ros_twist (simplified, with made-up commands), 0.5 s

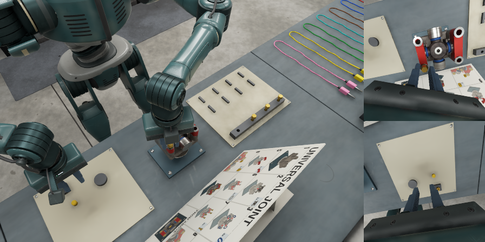R 429 -291 117, 1 0 -100, 0 -100 0, 27. L 507 -41 154, 0 1 -100, 44 90 1, 22. Base. Camera 761 -211 716, -43 35 -83, 62 78 1

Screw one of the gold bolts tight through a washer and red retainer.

right_twist: {linear: {x: 0.000, y: 0.000, z: 0.000}, angular: {x: 0.00, y: 0.00, z: 0.00}}
right_gripper: {position: 0.027}
left_twist: {linear: {x: -0.001, y: -0.001, z: 0.000}, angular: {x: -0.01, y: -0.03, z: 2.17}}
left_gripper: {position: 0.022}
cmd_vel: {linear: {x: 0.000, y: 0.000}, angular: {z: 0.000}}
